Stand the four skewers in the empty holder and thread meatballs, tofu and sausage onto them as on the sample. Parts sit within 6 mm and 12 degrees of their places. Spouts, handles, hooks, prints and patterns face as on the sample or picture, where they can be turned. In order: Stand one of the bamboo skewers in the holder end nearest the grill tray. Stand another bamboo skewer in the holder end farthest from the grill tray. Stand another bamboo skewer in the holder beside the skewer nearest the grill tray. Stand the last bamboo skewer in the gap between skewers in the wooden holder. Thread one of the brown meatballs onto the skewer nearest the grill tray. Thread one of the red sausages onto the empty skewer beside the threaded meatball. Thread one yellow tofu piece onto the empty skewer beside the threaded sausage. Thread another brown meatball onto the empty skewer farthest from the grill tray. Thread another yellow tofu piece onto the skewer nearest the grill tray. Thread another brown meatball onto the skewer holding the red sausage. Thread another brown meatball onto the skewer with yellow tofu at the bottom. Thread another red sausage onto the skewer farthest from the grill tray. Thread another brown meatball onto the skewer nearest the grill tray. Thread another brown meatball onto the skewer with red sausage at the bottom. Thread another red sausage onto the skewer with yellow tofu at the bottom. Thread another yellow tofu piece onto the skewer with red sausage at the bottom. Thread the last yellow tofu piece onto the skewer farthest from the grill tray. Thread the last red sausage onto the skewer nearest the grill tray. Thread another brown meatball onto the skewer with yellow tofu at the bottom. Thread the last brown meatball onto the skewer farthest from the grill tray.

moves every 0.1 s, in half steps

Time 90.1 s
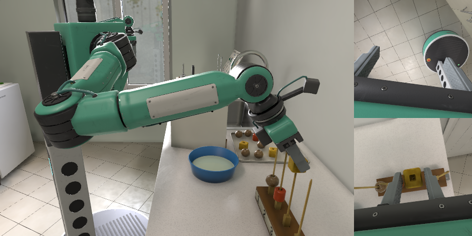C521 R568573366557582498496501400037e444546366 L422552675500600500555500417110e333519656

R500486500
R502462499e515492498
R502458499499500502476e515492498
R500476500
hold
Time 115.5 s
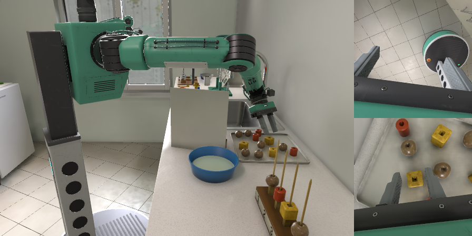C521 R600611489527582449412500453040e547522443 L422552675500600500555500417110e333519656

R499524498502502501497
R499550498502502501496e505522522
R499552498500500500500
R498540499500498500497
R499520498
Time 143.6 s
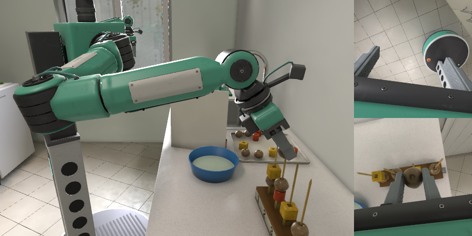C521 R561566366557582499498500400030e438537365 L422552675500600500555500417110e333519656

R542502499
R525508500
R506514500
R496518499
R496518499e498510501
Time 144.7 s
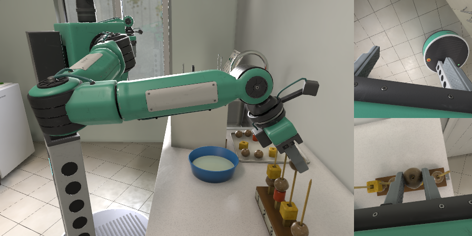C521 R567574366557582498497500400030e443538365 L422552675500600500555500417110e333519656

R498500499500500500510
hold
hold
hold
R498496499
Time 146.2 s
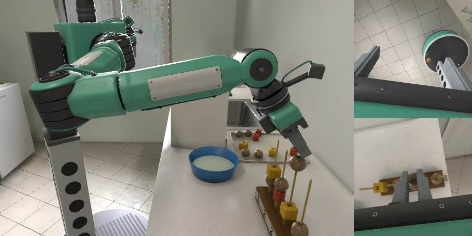C521 R568566366557582498497500400013e445536364 L422552675500600500555500417110e333519656

hold
R498500499
R498514499e498512501
R499530498
R499542498
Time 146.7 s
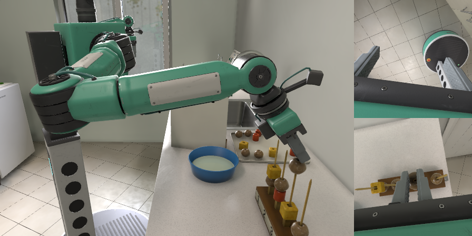C521 R568569366557582498497500400013e444537365 L422552675500600500555500417110e333519656

R496550499
R496558499
R499564498e495518503
R499566498e497520503
R499564498e501516502
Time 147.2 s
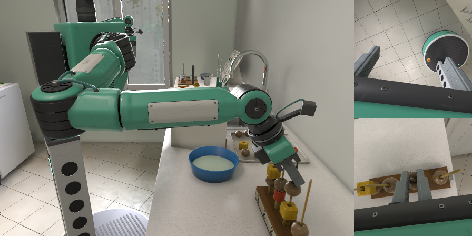C521 R568586366557582498497500400013e443540365 L422552675500600500555500417110e333519656

R497552497
R497536497
R496518499
R498506499
hold
hold
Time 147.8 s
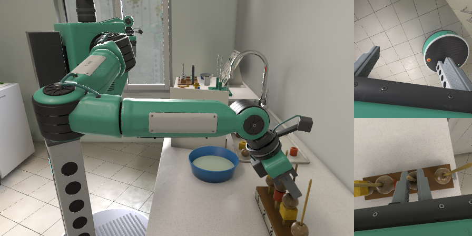C521 R568592366557582498497500400013e443542365 L422552675500600500555500417110e333519656

R473478499
R448458507500498500523e450496503
R443458545500490500500e449498505
R456474588500480500500e462500504
R473494617500472500500e485500502
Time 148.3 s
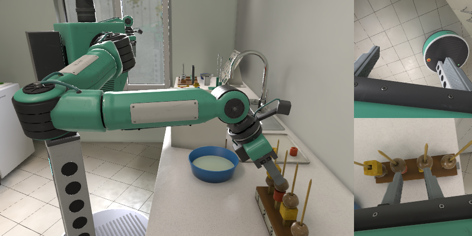C521 R559585372557582501501500400036e434541366 L422552675500600500555500417110e333519656

R487510627502468501500e504500499
R495516631502468501500e521500497
R500520632502466501500e536500495
R514524628500466500500e561502495
R530532622500464500500
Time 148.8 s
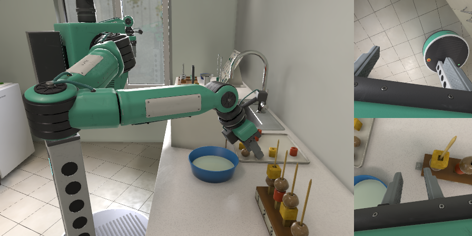C521 R557590409553582519533500406036e441541365 L422552675500600500555500417110e333519656

R553542607502464501500
R570550589502466501500e619490504
R583548578500470500500e630492516
R590544573501474498500e636484525
R593536572501478498500
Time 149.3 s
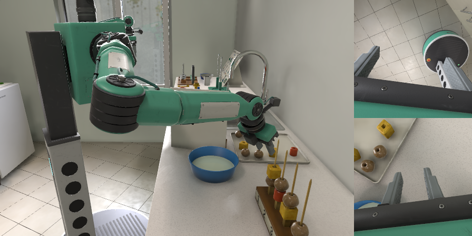C521 R577602434546582534559500419036e474538368 L422552675500600500555500417110e333519656

R592530574500482500500e641448545
R596522577500484500500e643442560
R595520581500486500500
R593516580501488498500
R592512582501490498500
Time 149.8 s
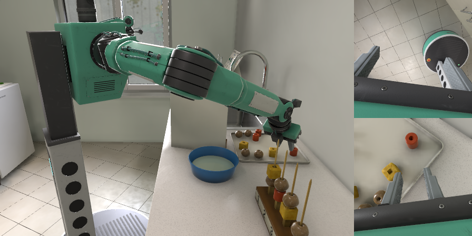C521 R602609455540582540570501429036e510526384 L422552675500600500555500417110e333519656

R579510570501492498500
R562508556500494500500
R536502530500496500500
hold
R499496498501500498500
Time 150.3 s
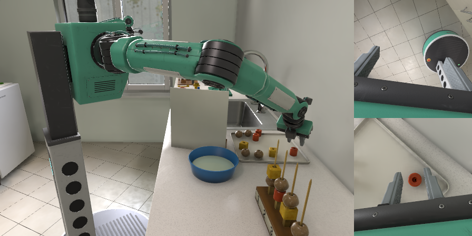C521 R616611467537583542574501433036e525524399 L422552675500600500555500417110e333520656

hold
R498502499500500500497
R498526499500500500496
R498548499
R499552498500500500497
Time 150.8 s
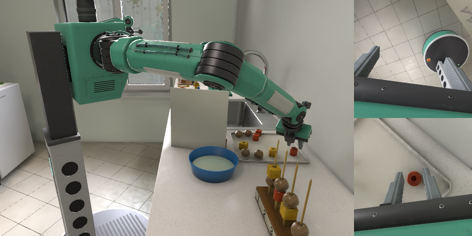C521 R616615467538582542574500433032e526525400 L422552675500600500555500417110e333519656

R498538499
R499520498501500498497
R496506499
R496504499500500500497
R498502499
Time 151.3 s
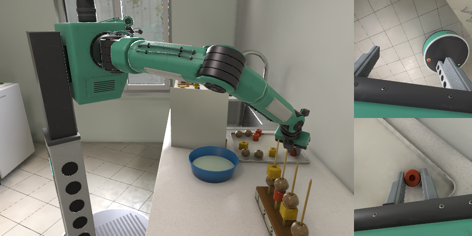C521 R616622467538582543574500433026e527527402 L422552675500600500555500417110e333519656

hold
hold
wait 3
R498466499
R497430497
R492398483500504500500
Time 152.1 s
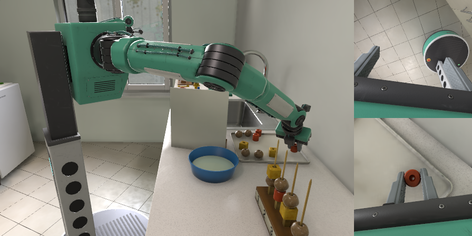C521 R616618467538582543574500433025e525525399 L422552675500600500555500417110e333519656

R482386466500508500500
R472392441500510500500
R463406420500514500500
R458418408500516500500
R455426405500518500500
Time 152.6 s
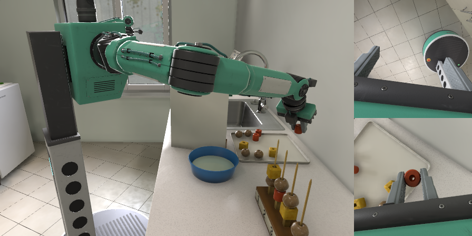C521 R609589451543582538567500425025e507525382 L422552675500600500555500417110e333519656

R452432399500520500500e412538448
R449440396500522500500e411546454
R446452393499524502500
R445458388499526502500
R443460386500526500500
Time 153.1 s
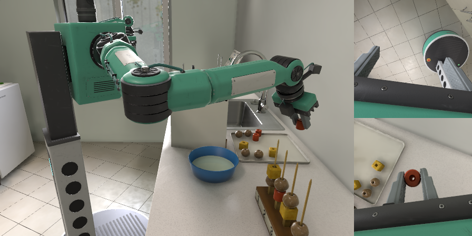C521 R595574423550582528549500413025e482536370 L422552675500600500555500417110e333519656

R443462388500524500500e415530478
R443466388500524500500e423534486
R443466388500526500500e426526489
R441470385500526500500e430518492
R439474385499526502500e431516494
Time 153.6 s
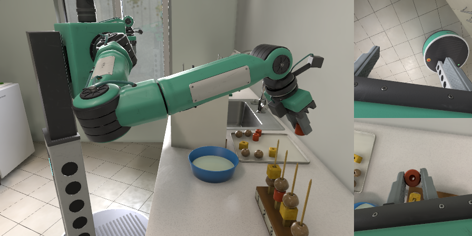C521 R580565393555582516528500404025e461543366 L422552675500600500555500417110e333519656

R439480385500526500500e436514498
R438490382500526500500e436514500
R439502385500526500500e442512501
R441512387500524500500e441510503
R446516399500522500500e451508504
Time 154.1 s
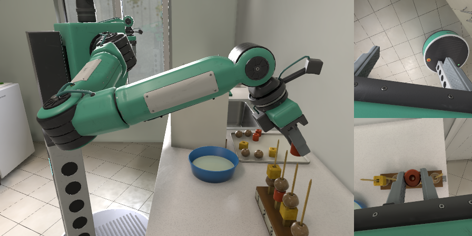C521 R564564362557582503505501400025e444547366 L422552675500600500555500417110e333519656

R455512420500516500500e464508505
R474506456498510499500
R491502485
hold
hold
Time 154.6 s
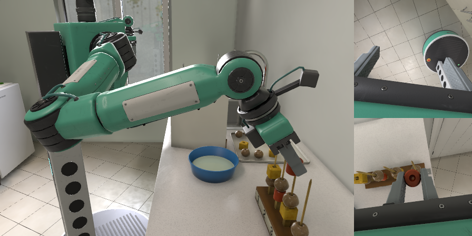C521 R558566351557582498496500400025e439548367 L422552675500600500555500417110e333519656

hold
hold
R515500498
R533502498
R544504499
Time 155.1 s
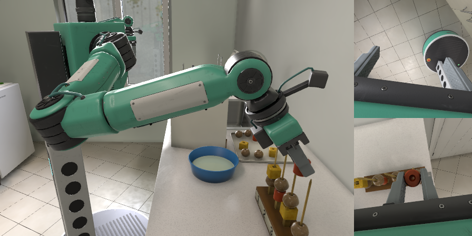C521 R563566351557582498496500400025e442547367 L422552675500600500555500417110e333519656

R539504500499500502500
R523510500e523502500
R504518499
R496524499501500498500
R496528499
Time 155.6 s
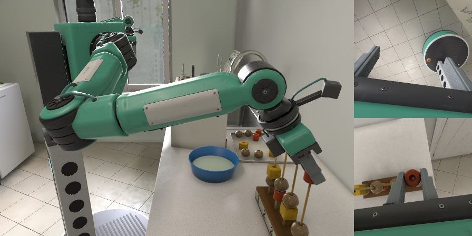C521 R568571351557582498496500400025e446547366 L422552675500600500555500417110e333519656

R496542499
R497560497e493518504
R499572498e492524506
R499574498e494524507
R497574497e494522507
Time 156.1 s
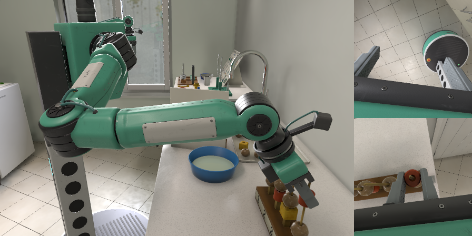C521 R567586351558582498497500400025e445552368 L422552675500600500555500417110e333519656

R497574497e497518505
R497566497e498518506
R496550499e497516505
R496530499
hold
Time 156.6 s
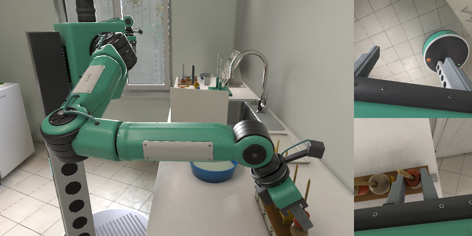C521 R567598351558582498496500400025e444556369 L422552675500600500555500417110e333519656

hold
hold
R499506498501500502510
hold
hold
hold
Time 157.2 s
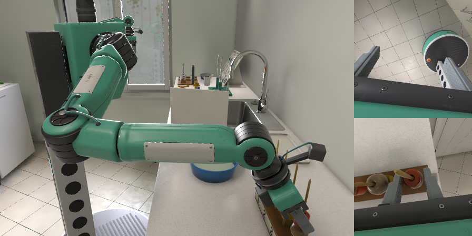C521 R567599351557582498496500400035e444556369 L422552675500600500555500417110e333519656

R492494500
R465480501
R436466506500498500500
R425446526500486500500e430496506
R432432553500472500508e440494507
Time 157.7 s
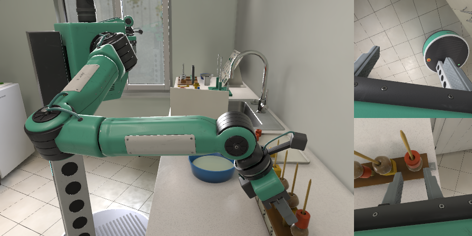C521 R559594352557582499498500400035e434554370 L422552675500600500555500417110e333519656

R460424582500456500500e467486502
R487424604500444500500e502482494
R502426616502434501500e525482490
R505434621502432501500e542484488
R509444624502430501500e557486488
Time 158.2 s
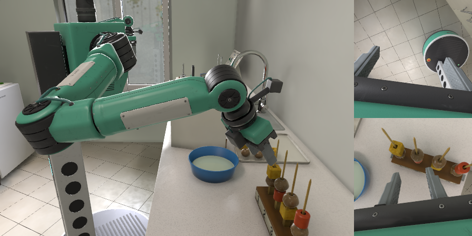C521 R552573380550582528549500413043e434550368 L422552675500600500555500417110e333519656

R513458625500428500500e571488490
R519476625500426500500e585486491
R522492622502426501500e592486495
R524506620502426501500e601482500
R525514616502428501500e606476505
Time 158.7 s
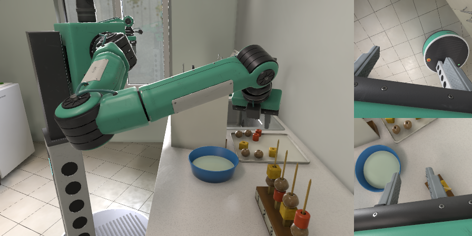C521 R557568413521582553593501462043e457546366 L422552675500600500555500417110e333519656

R524528612500428500500e611468511
R521540609500428500500e615466520
R516556604500430500500
R514570597502432499500
R508584587502436501500
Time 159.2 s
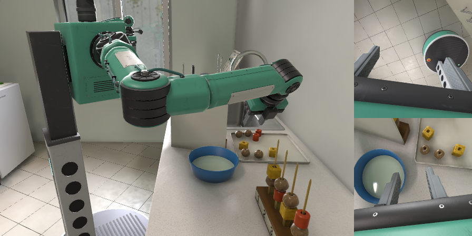C521 R563581442484582555596501527043e487535372 L422552675500600500555500417110e333519656

R506590580500438500500
R507596576499440498500
R508596572501442498500
R507582562501450498500e603482587 Le502498501
R504564549501460498500e576502572
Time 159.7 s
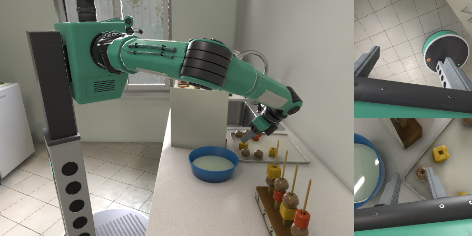C521 R566606462457582539568501573043e518523392 L422553675500600500555500417110e333519656

R499536527500476500500e544506545
R498510508e516500519
Re503500503
hold
R500502500501500498497
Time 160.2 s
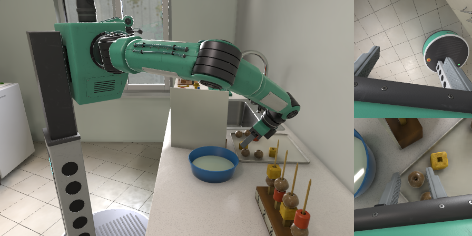C521 R565611465453582534560501580043e524524397 L422552675500600500555500417110e333519656

R499524502501500498496
R499548502
R498550499500500500497
R499538498e509518513
R499522498500502500497e504516507
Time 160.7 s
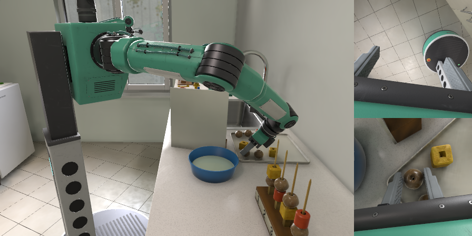C521 R566621466454582534560501580036e526527400 L422552675500600500555500417110e333519656

hold
R498500499500500500497
hold
hold
hold
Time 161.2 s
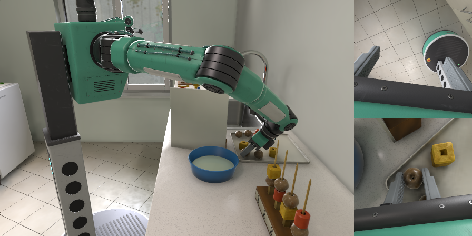C521 R566622466454582534560501580030e526528401 L422552675500600500555500417110e333519656

R499498498501500498497
R499498498501500498496
hold
hold
hold
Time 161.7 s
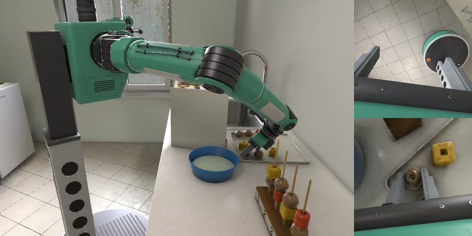C521 R566622466454582534560500580027e526528400 L422552675500600500555500417110e333519656

R498466499500498500500
R498432499500500500500
R496404493500512500500
R491396481500526500500
R489410470500544500500
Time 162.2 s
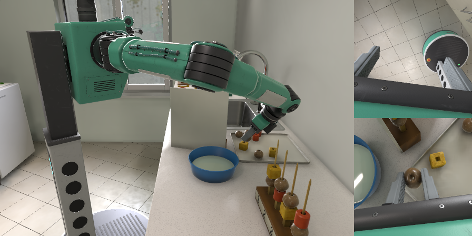C521 R565602463459582540570500571027e518525391 L422552675500600500555500417110e333519656

R489430462500560500500
R488444458501566502500e404516431
R489444454502568501500e399524436
R489444454502568501500e397528444
R490446452500566500500e399524453
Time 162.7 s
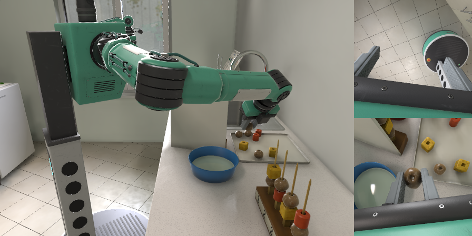C521 R563587452490582556598500518027e492529373 L422552675500600500555500417110e333519656

R490448446500566500500e402520462
R491448440499566502500e405518469
R491448433502568501500
R492452428502568501500
R492458421500566500500e417504486
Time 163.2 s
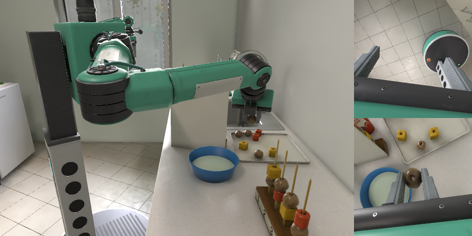C521 R561574434524582552590501457027e465533365 L422552675500600500555500417110e333519656

R493460417500566500500e420500489
R493468416500568500500e425496493
R495476418500566500500e438494498
R496482420500566500500e448490501
R496490422500568500500e454484500 Le500500500
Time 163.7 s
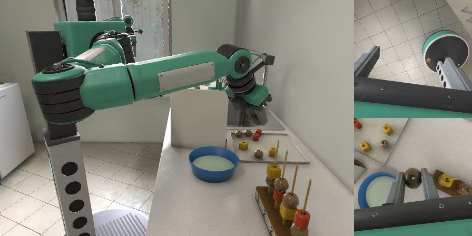C521 R559567412550582528548501412027e446532364 L422552675500600500555500417110e333518656

R495496424500568500500e463486501
R495496426500566500500e473486501 Le502506501
R495496434500558500500e482484499
R493498448500546500500e491494502
R497494470500526500500 Le500494500
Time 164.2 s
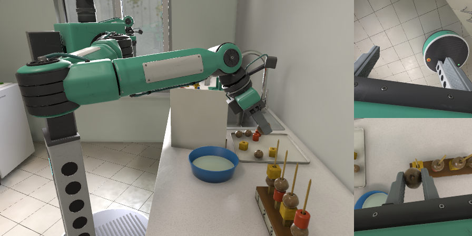C521 R558566396557582500499500400027e440529364 L422552675500600500555500417110e333519656

Re500498500
R499502498500502500500
R498498501
hold
hold
hold
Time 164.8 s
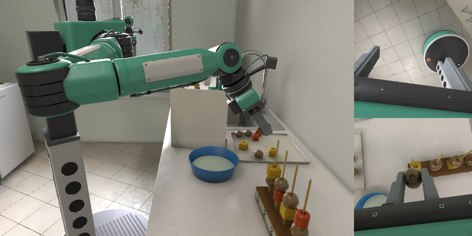C521 R558567396557582499497500400027e440529364 L422552675500600500555500417110e333518656

R518500496
R536500497
R544500497500502500500
R540502496
R526508496
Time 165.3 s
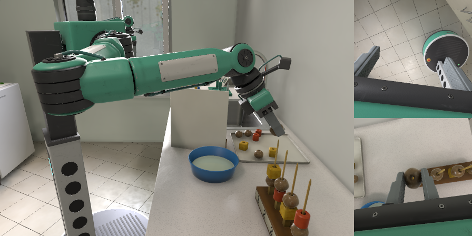C521 R567567395557582498496500400027e448528364 L422552675500600500555500417110e333518656

R507514498
R496516499
R496518501e498506499
R498522499e500506500
R498522499e500504500
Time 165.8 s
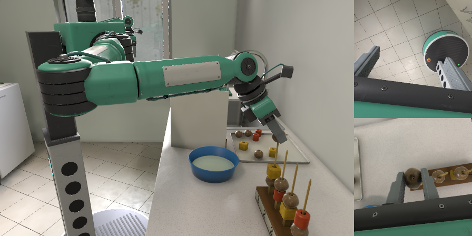C521 R568572395557582498496500400027e449529364 L422552675500600500555500417110e333519656

R498514499e500502500 Le500494500
hold
hold
hold
R498498499500500500513
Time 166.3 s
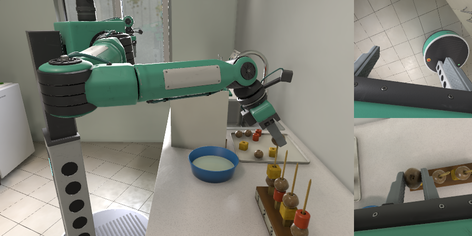C521 R568574395557582498496500400027e449529364 L422552675500600500555500417110e333518656

hold
hold
hold
R497496497
R499484498
R501470498
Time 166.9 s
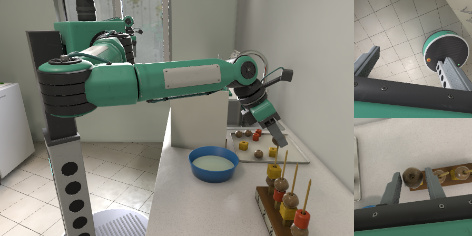C521 R568573395557582498496500400040e449529364 L422552675500600500555500417110e333518656

R502460501
R502464501
R500476500
hold
hold
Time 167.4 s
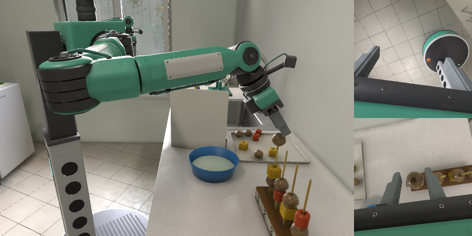C521 R569566395557582498496500400040e450527364 L422552675500600500555500417110e333518656

R499500498500500500473
hold
hold
hold
R496502499
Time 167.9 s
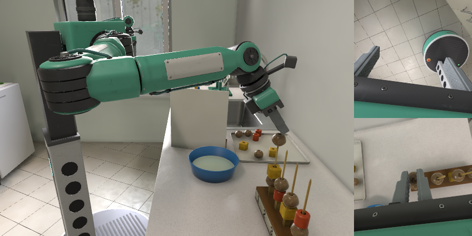C521 R569566395557582498496500400013e450527364 L422552675500600500555500417110e333518656

R496524499e498512501
R498550499 Le500500500
R500566500e502506501
R499572498
R499558498
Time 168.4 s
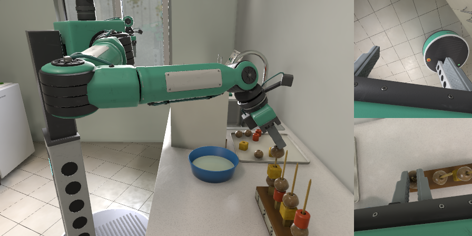C521 R569578395557582498496500400013e450529364 L422552675500600500555500417110e333518656

R499544498
R499524498
hold
hold
hold
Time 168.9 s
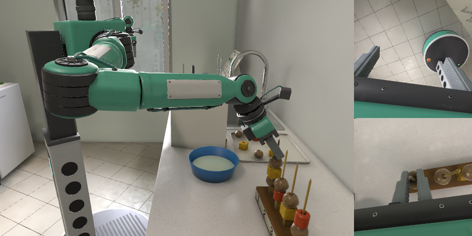C521 R569585395557582498496500400013e450529364 L422552675500600500555500417110e333518656

R475480500
R451462504500496500530e449498499
R443474526500478500500e446500500
R452504556500458500500e464504503
R474536576500442500500e494498500
